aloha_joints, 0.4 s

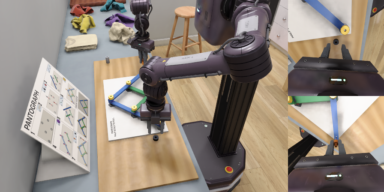R joints 100 38 -116 121 -69 -3 125, 373 -131 900, 0 0 -100, 72 -69 0, 14. L joints 92 64 -117 110 -66 -8 32, 404 301 845, 0 0 -100, -97 22 0, 37. Torso joints 754. Base. Camera 540 924 1541, -12 -77 -63, -98 18 -3
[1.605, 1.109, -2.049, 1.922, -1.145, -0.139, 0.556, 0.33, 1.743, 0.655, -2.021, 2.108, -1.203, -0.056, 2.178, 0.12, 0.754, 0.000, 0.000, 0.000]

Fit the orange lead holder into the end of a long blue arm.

[1.605, 1.109, -2.049, 1.923, -1.144, -0.139, 0.556, 0.33, 1.736, 0.657, -2.026, 2.104, -1.197, -0.066, 2.170, 0.00, 0.754, 0.000, 0.000, 0.000]
